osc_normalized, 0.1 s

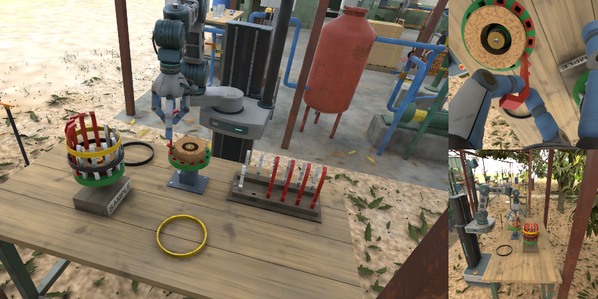R 499 -63 275, -1 0 -100, 41 -91 0, 4, tips 0 -11 157, 96 0 156, 0 12 157, -97 0 156. Base. Camera 1211 314 714, -80 -21 -56, -32 94 10

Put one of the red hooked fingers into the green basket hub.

[0.000, 0.000, 0.000, 0.000, 0.000, 0.000, 1.00, 0.000, -0.007, 0.003, 0.000, 0.000, 0.000, 0.000, 0.013, 0.009, 0.000, 0.000, 0.000, 0.000, 0.000, 0.000]
